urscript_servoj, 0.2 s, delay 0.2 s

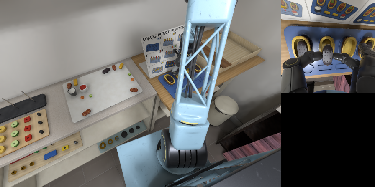R joints 19 26 -16 120 6 28 43, 543 -332 68, 7 -13 -99, 14 -98 14, 27, tips 0 -28 157, 30 102 173, 0 23 160, -30 101 173. Torso joints 481. Camera 8 178 762, 54 -20 -82, -35 -94 0
servoj([0.3296, 0.4542, -0.2838, 2.0895, 0.1094, 0.4902, 0.7575])
rq_move(210)
set_thumb([0.000, -0.028, 0.157])
set_index([0.030, 0.102, 0.173])
set_middle([0.000, 0.023, 0.160])
set_ring([-0.030, 0.101, 0.173])
set_torso([0.481])

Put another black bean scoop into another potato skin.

servoj([0.3381, 0.4847, -0.2734, 2.0904, 0.1213, 0.4585, 0.7502])
rq_move(236)
set_thumb([0.000, -0.025, 0.156])
set_middle([0.000, 0.018, 0.158])
set_ring([-0.030, 0.102, 0.172])
